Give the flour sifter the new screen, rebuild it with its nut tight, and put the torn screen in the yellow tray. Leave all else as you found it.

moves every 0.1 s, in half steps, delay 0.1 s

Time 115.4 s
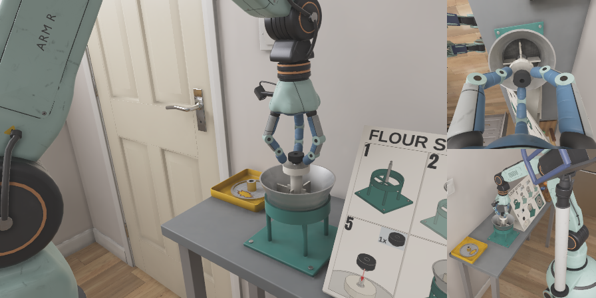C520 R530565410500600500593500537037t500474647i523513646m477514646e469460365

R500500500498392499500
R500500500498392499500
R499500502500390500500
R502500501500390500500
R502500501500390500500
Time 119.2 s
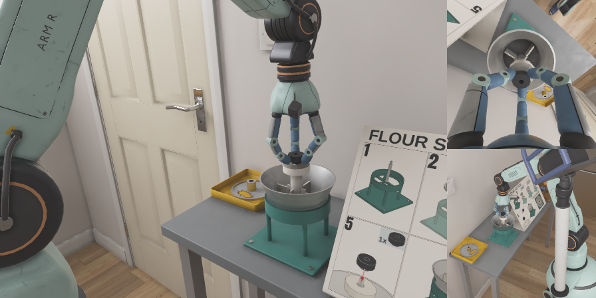C520 R530566410500600500439500579025t500480646i518510646m483511646e469460365

R500500500502610501500
R500498500500610500500
R500498500500608500500i485495493m512490493
R500500500502608501500
R500498500502610501500
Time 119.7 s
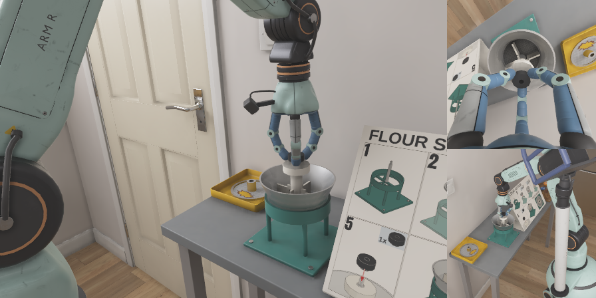C520 R530566410500600500536500593025t500480646i518510646m483511646e469460365

R501498498499610502500
R501498498499608502500
R501498498500608500500
R501498498501608498500
R501498498502608501500
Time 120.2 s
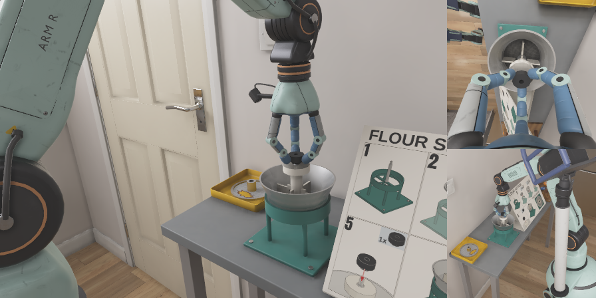C520 R530566410500600500599500515025t500480646i518510646m483511646e469460365

R501498498502608501500
R499498497500610500500
R498498499500608500500
R498498499500608500500
R499498497500610500500
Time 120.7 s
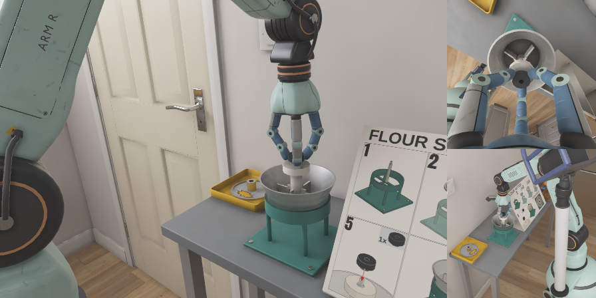C520 R530566410500600500564500423025t500480646i518510646m483511646e469460365

R498498499500608500500
R498498499500608500500
R498498499502610501500
R498498499502610501500
R498498499500602500500
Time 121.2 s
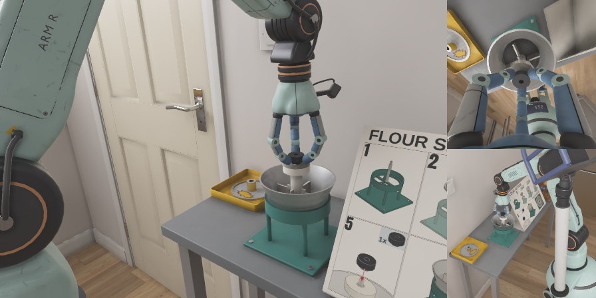C520 R530566410500600500466500406025t500480646i518510646m483511646e469460365

R498498499500564500500
R498498499500520500500
hold
Rt500507497i489498496m508492495
Rt500506498i491498497m507494496
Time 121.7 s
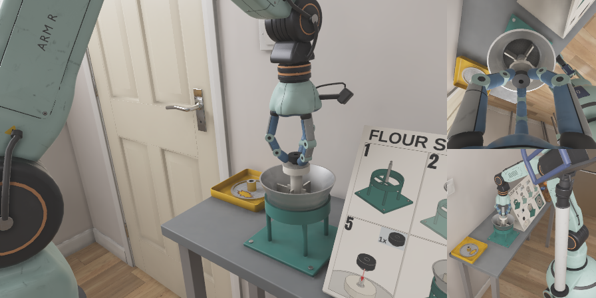C520 R530566410500600500433500426025t500479646i518510646m482511646e469460365

Rt500502499i497499499m503498499
R499500502500496500500t500499500i501500500m500501500
R499500502500494500500t500497500i503501500m498502500
R500500500500484500500t500496500i503502500m497502500
R500500500500448500500
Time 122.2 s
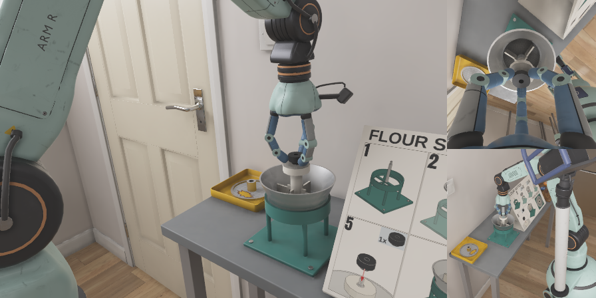C520 R530566410500600500436500423030t500476647i520511646m481512646e469460365

R500500500500412500500m498501500
R500500500500394500500i501501500m498501500
R500500500500392500500
R500500500500392500500m499500500
R500500500501390498500i501500500
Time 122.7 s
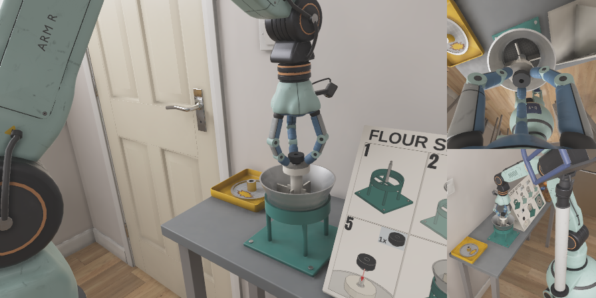C520 R530566410500600500518500402036t500474647i522513646m478513647e469460365

R500500500501392498500
R500500500498392499500
R500500500498390499500
R500500500500392500500
R500500500500392500500
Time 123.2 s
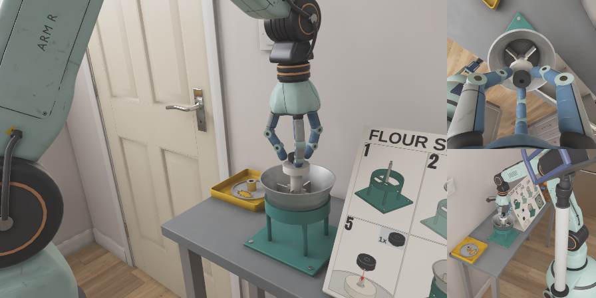C520 R530566410500600500594500465036t500474647i523513647m477513647e469460365

R500500500500390500500
R500500500500392500500
R501500498498392499500
R500500500498392499500
R500500500500392500500
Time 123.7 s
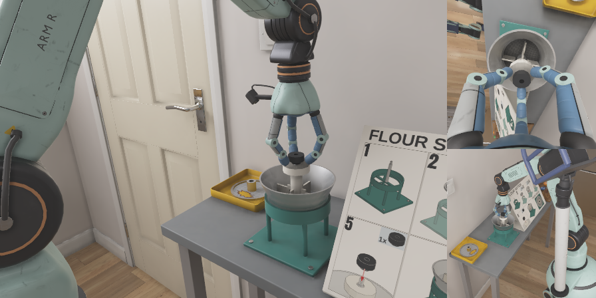C520 R530566410500600500577500563036t500474647i523513647m477513647e469460365

R500500500500392500500
R500500500500392500500
R500500500498390499500
R500500500498390499500
R500500500500392500500
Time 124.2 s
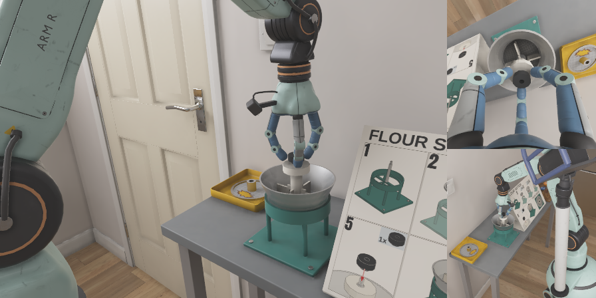C520 R530566410500600500485500599036t500474647i523513647m477513647e469460365

R500500500500392500500
R500500500500392500500
R500500500500392500500
R500500500501392498500
R500500500501392498500
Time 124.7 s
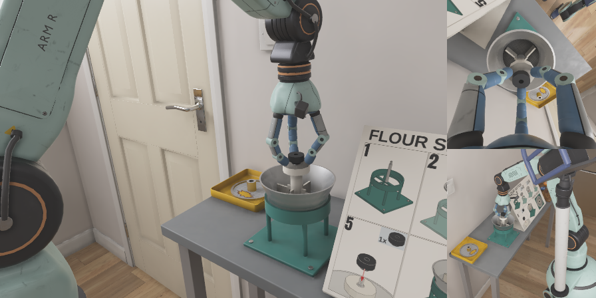C520 R530566410500600500407500537036t500474647i523513647m477513647e469460365

R500500500498392499500
R500500500498398499500
R500500500500438500500
R500500500
R500500500500498500500
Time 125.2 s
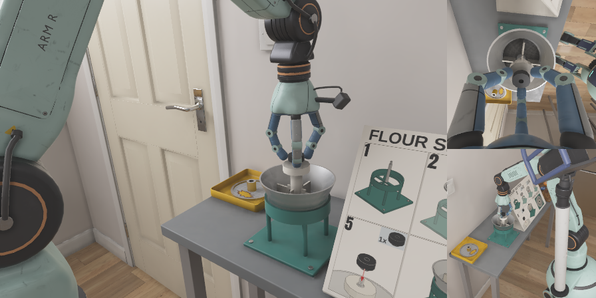C520 R530566410500600500408500460036t500474647i523513647m477513647e469460365

hold
Rt500505500i496498500m504498500
R500500500500502500500
R500500500500504500500t500505500i496498500m504498500
R500500500500504500500t500500499i496498500m504497500
R500500500500504500500i496498500m500499500
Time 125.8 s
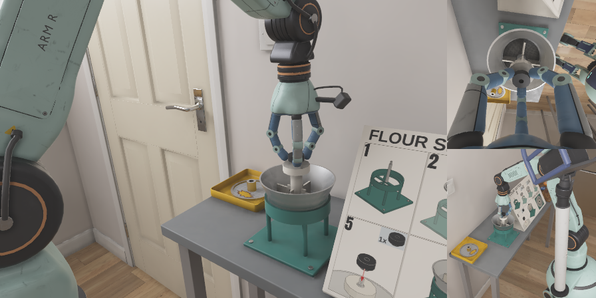C520 R530566410500600500408500461029t500478647i519511647m480512647e469460365

R500500500500506500500t500503499i499499499m502499499
R500500500500512500500t500508498i494497497m507496497
R500500500500548500500t500510497i491495495m511494495
R500500500500588500500i490495496
R498500499500606500500i490495495m510493495
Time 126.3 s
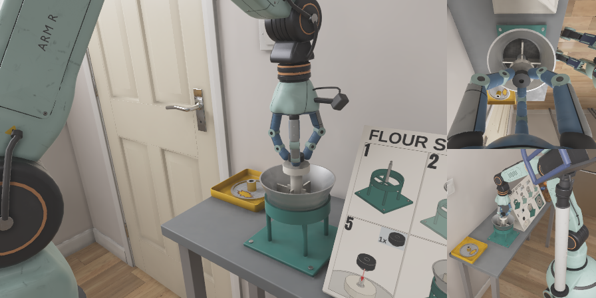C520 R530566410500600500401500487026t500479647i518510646m482511646e469460365

R498500499500610500500t500510496i488494494m511492494
R501500498502608501500t500511496i487493494m512492494
R500500500502608501500t500512495m513492493
R498500499500610500500
R498500499499610502500i487493493
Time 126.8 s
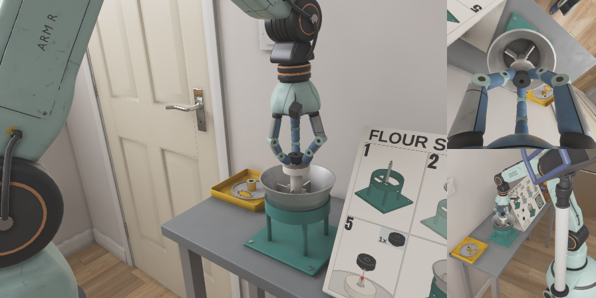C520 R530566410500600500439500579025t500479646i518510646m482511646e469460365

R498500499501610503500
R500500500500610500500
R500498500500608500500
R500498500502610501500
R500500500502608501500
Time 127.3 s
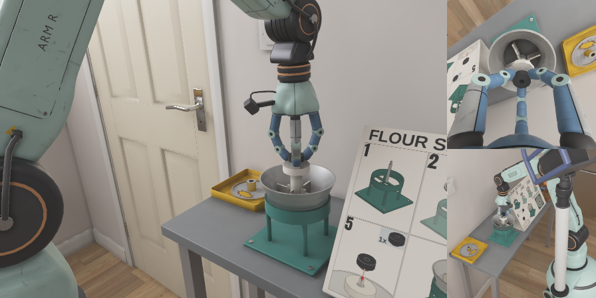C520 R530566410500600500537500593025t500480646i518510646m482511646e469460365

R500498500500608500500
R500498500500608500500
R500500500500610500500
R500498500502610501500
R500498500502608501500
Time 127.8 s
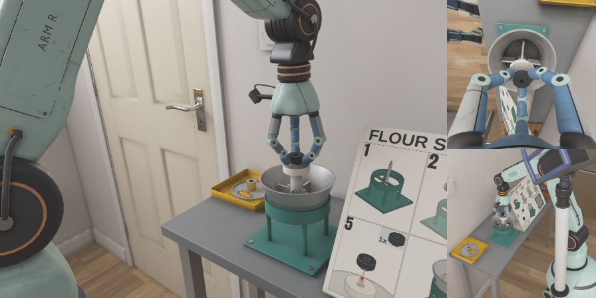C520 R530566410500600500599500515025t500480646i518510646m482511646e469460365

R500498500500608500500
R500498500500610500500
R500498500500608500500
R500498500500610500500
R500498500500610500500
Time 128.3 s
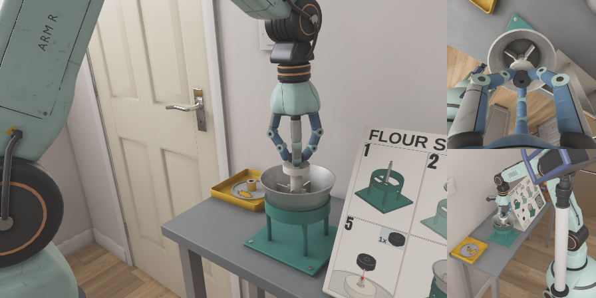C520 R530566410500600500564500423025t500480646i518510646m483511646e469460365

R500498500500610500500
R501498498500610500500
R501498498500610500500
R500498500500608500500
R500498500500600500500
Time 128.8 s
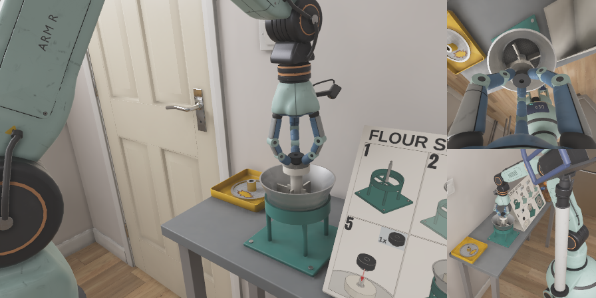C520 R530566410500600500465500406025t500479646i518510646m482511646e469460365

R499498497500562500500
R499498497500522500500
hold
hold
R500498500500496500500t500508497i490494496m509493496
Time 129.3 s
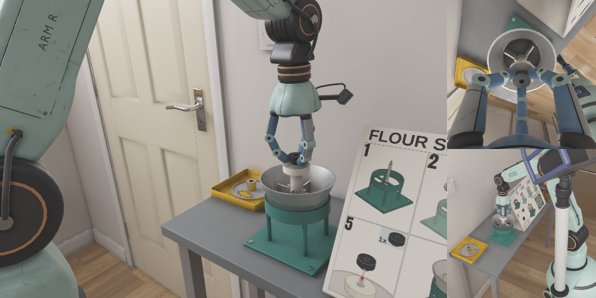C520 R530566410500600500432500426025t500479646i518510646m482511646e469460365

Rt500503499i496498499m503498499
R499500497500494500500t500499500i501500500m499501500
R498500499498484499500t500497500i503501500m498502500
R500500500498452499500t500496500i504502500m497502500
R500500500500418500500
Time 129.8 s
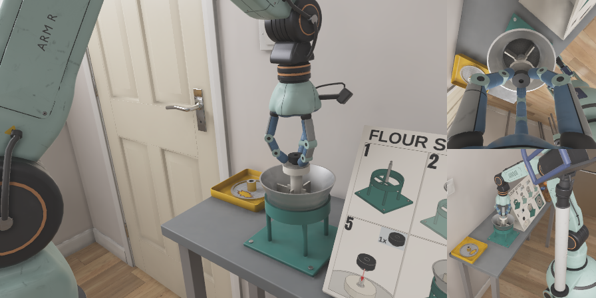C520 R530566410500600500442500419030t500477647i520511646m480512647e469460365

R501500498500402500500
R500500500500400500500
R500500500500400500500m499500500
R500500500500398500500
R500500500500400500500
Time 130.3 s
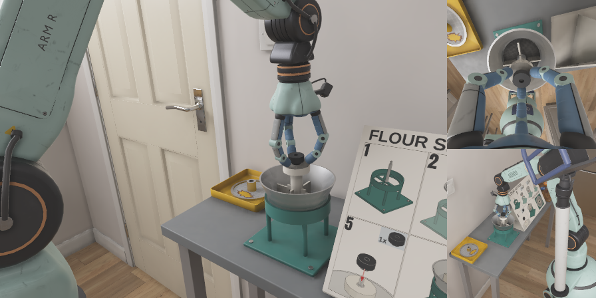C520 R530566410500600500529500404035t500474647i522513647m478513647e469460365

R500500500500400500500
R500500500500400500500t500499500i501501500
R500500500500402500500
R500500500500400500500
R500500500500400500500
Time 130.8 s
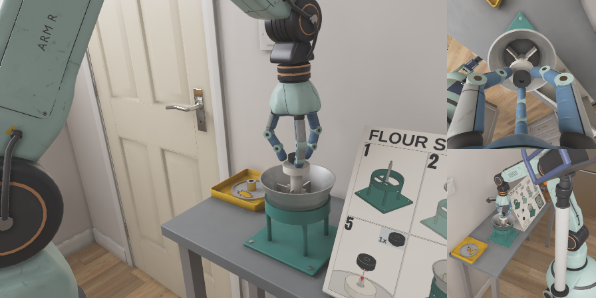C520 R530566410500600500595500469037t500473647i523513647m477513647e469460365

R500500500500402500500
R500500500500400500500
R500500500501398498500
R500500500501408498500
R500500500498444499500
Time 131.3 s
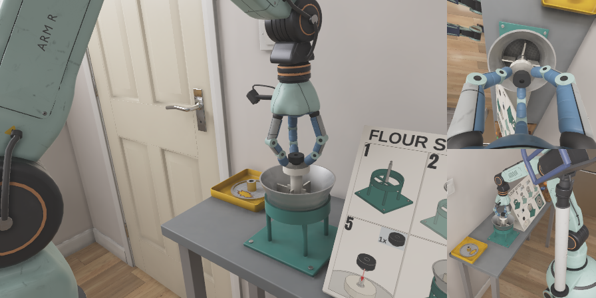C520 R530566410500600501581499559037t500473647i523513647m477513647e469460365

R500500500498480499500
hold
R500500500
Rt500506500i496498500m505497500
hold
Rt500506500i496498500m505497500
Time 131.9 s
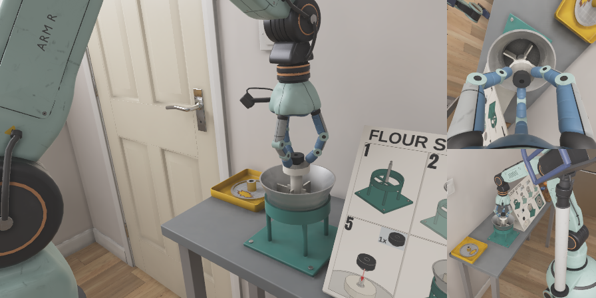C520 R530566410500600500570500571032t500476647i522513647m479512647e469460365

Rt500501500i496497500m501500500
Ri496497500
Rt500503499i499499500m503498499
Rt500511496i490495495m513492494
Rt500517493i483491491m520489490
R500500500500506500500t500517492i481489489m521488488
R500500500500542500500t500517492
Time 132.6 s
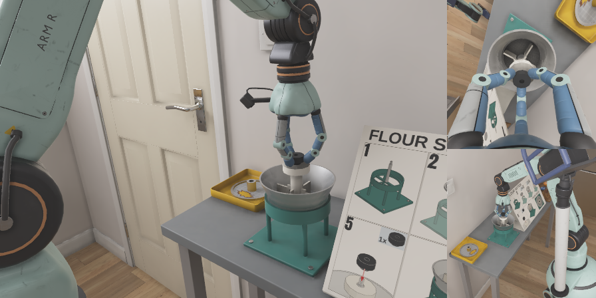C520 R530566410500600500571500571025t500480647i518510647m482510647e469460365

R500500500502580501500i480489489
R499500502502596501500t500518491i479488487m522487487
R499500502500600500500t500520490i476487485m524486485
R502498501499602502500t500522489i474485483m526485483
R502498501502600501500
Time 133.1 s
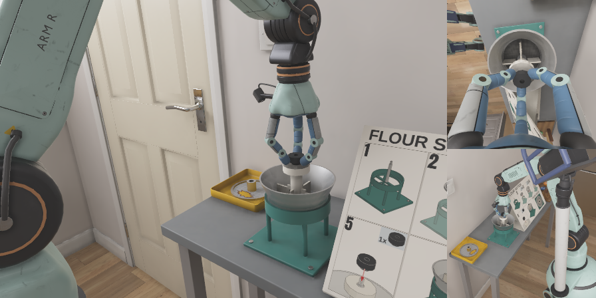C520 R530566410500600500600500501024t500480647i518511646m483510647e469460365

R500498500500600500500
R500498500500600500500
R502498501500600500500
R501498498500600500500
R503498499501602498500
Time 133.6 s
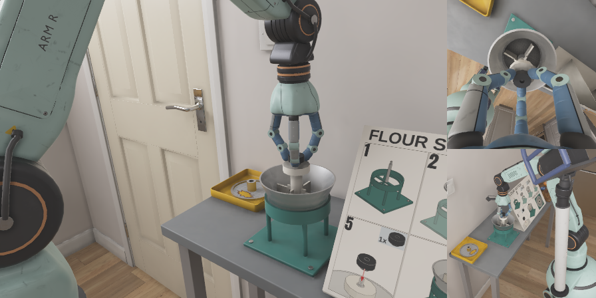C520 R530566410500600500559500419024t500480647i519509646m484511646e469460365

R503498499501602498500i472490483m523482483
R501498498502600501500i470494484m521478484
R501498498500594500500i469497484m518476484
R503498499500560500500i468499483m516474484
Ri467502484m515472484
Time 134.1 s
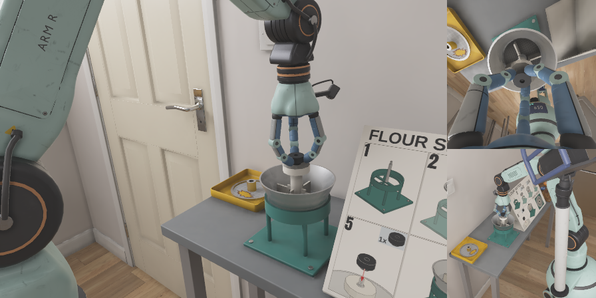C520 R530566410500600500475500403024t500481646i521501645m490517645e469460365

Ri467504484m514469484
Ri467505484m514468483
Rt501516492i474502489m512475488
R499496496t500505497i492499497m505493497
R499494496t500499500i501500500m499501500
Rt500497500i502502500m497502500
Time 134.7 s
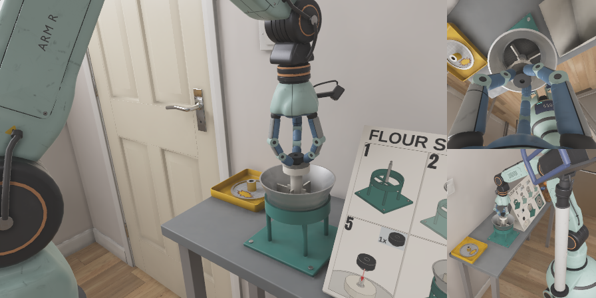C520 R530566410500600501472500404027t500479647i522500645m490518645e469460365

R501494498t500496500i503504500m495502500
Rt500484499i512515500m482504500
R500494500t500475499i518520501m477505501
R500478500t500482500i512516501m481503501
R498456499501502498500t500493500m489501501
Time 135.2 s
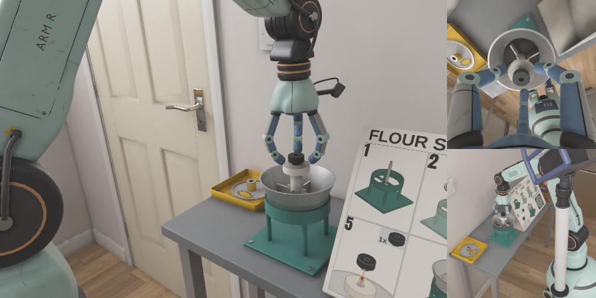C520 R530563410500600500471500404067t500456646i537518646m468523646e468459364

R495442496505502491500t500501500i500503500
R492440493512500483500m498499500
R488448492519498475500m499499500
R486458491521500471500
R486464491521500469500
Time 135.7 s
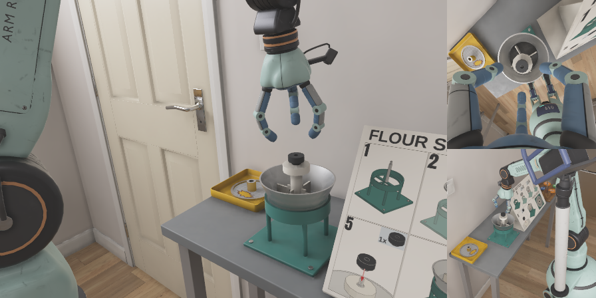C520 R528549409518598513472518406070t500457646i537521646m463521647e453452353

R488468492521500469500
R487468489523500470500
R487466489523500470500
R487468489521500469500
R488470492521500471500
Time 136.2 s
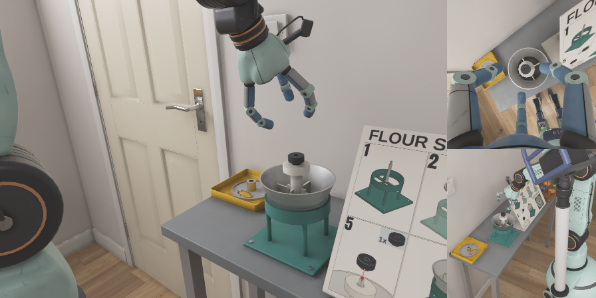C520 R526539407545583532482544412070t500457646i537521646m463521647e435448340

R490472492520500473500
R490478492516500478500
R493486495509500486500
hold
R501500503
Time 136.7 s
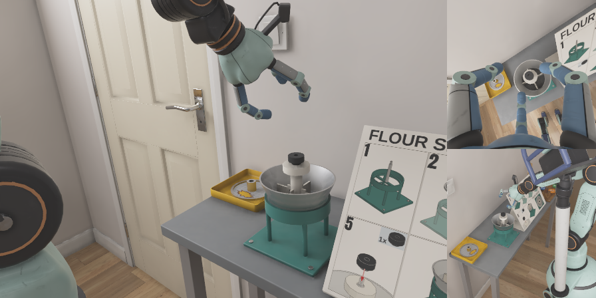C520 R524534405558570542490557418070t500457646i537521646m463521647e427448333

hold
hold
hold
hold
hold
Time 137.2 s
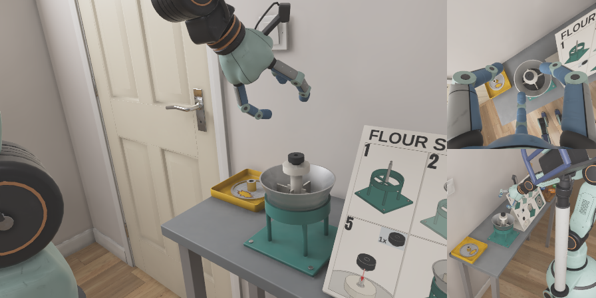C520 R524534406557571542490556418070t500457646i537521646m463521647e427448333

hold
hold
hold
hold
hold
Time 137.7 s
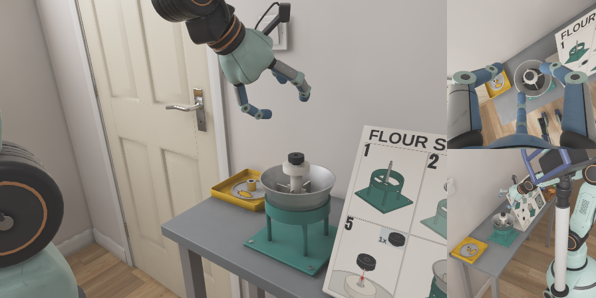C520 R524534406557571542490556418070t500457646i537521646m463521647e427448333

done
